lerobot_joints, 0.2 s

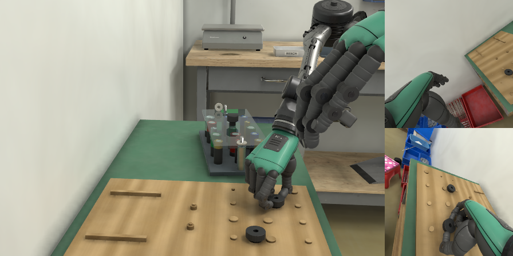R joints 125 49 -121 126 71 -38 36, 457 -55 828, 0 -1 -100, 65 76 -1, 17, tips 17 23 107, 17 67 108, 6 44 74, -10 40 66, -22 39 60. L joints 107 79 -51 123 88 -98 41, 441 295 1094, 0 1 -100, -100 1 0, 96, tips 15 12 123, 21 -106 124, 4 -106 125, -13 -107 122, -28 -104 102. Torso joints 162. Base. Camera 603 702 1227, 1 -95 -31, -100 -1 1
{"right_j1.pos": 124.7, "right_j2.pos": 49.5, "right_j3.pos": -121.1, "right_j4.pos": 125.7, "right_j5.pos": 70.7, "right_j6.pos": -38.3, "right_j7.pos": 36.3, "right_grip.pos": 18, "right_thumb_x.pos": 17.1, "right_thumb_y.pos": 22.9, "right_thumb_z.pos": 106.6, "right_index_x.pos": 17.3, "right_index_y.pos": 66.8, "right_index_z.pos": 108.2, "right_middle_x.pos": 6.3, "right_middle_y.pos": 43.8, "right_middle_z.pos": 74.3, "right_ring_x.pos": -9.9, "right_ring_y.pos": 40.3, "right_ring_z.pos": 66.1, "right_little_x.pos": -21.5, "right_little_y.pos": 38.9, "right_little_z.pos": 59.7, "left_j1.pos": 107.2, "left_j2.pos": 78.7, "left_j3.pos": -51.4, "left_j4.pos": 122.6, "left_j5.pos": 88.0, "left_j6.pos": -98.4, "left_j7.pos": 41.1, "left_grip.pos": 100, "left_thumb_x.pos": 15.1, "left_thumb_y.pos": 12.0, "left_thumb_z.pos": 123.1, "left_index_x.pos": 21.1, "left_index_y.pos": -105.7, "left_index_z.pos": 124.2, "left_middle_x.pos": 4.0, "left_middle_y.pos": -106.2, "left_middle_z.pos": 125.3, "left_ring_x.pos": -12.5, "left_ring_y.pos": -106.9, "left_ring_z.pos": 121.5, "left_little_x.pos": -28.1, "left_little_y.pos": -104.4, "left_little_z.pos": 102.2, "t1.pos": 162.5, "forward.pos": 0.0, "left.pos": 0.0, "turn_left.pos": 0.0}

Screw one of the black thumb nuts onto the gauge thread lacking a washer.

{"right_j1.pos": 124.9, "right_j2.pos": 49.5, "right_j3.pos": -121.0, "right_j4.pos": 125.7, "right_j5.pos": 71.0, "right_j6.pos": -38.4, "right_j7.pos": 36.2, "right_grip.pos": 1, "right_thumb_x.pos": 17.2, "right_thumb_y.pos": 29.9, "right_thumb_z.pos": 103.8, "right_index_x.pos": 18.3, "right_index_y.pos": 60.2, "right_index_z.pos": 104.7, "right_middle_x.pos": 6.3, "right_middle_y.pos": 43.8, "right_middle_z.pos": 71.8, "right_ring_x.pos": -9.9, "right_ring_y.pos": 40.3, "right_ring_z.pos": 63.7, "right_little_x.pos": -20.5, "right_little_y.pos": 38.9, "right_little_z.pos": 57.8, "left_j1.pos": 107.2, "left_j2.pos": 78.7, "left_j3.pos": -51.4, "left_j4.pos": 122.6, "left_j5.pos": 88.0, "left_j6.pos": -98.4, "left_j7.pos": 41.1, "left_grip.pos": 100, "left_thumb_x.pos": 15.1, "left_thumb_y.pos": 12.0, "left_thumb_z.pos": 123.1, "left_index_x.pos": 21.1, "left_index_y.pos": -105.7, "left_index_z.pos": 124.2, "left_middle_x.pos": 4.0, "left_middle_y.pos": -106.2, "left_middle_z.pos": 125.3, "left_ring_x.pos": -12.5, "left_ring_y.pos": -106.9, "left_ring_z.pos": 121.5, "left_little_x.pos": -28.1, "left_little_y.pos": -104.4, "left_little_z.pos": 102.2, "t1.pos": 162.5, "forward.pos": 0.0, "left.pos": 0.1, "turn_left.pos": 0.0}
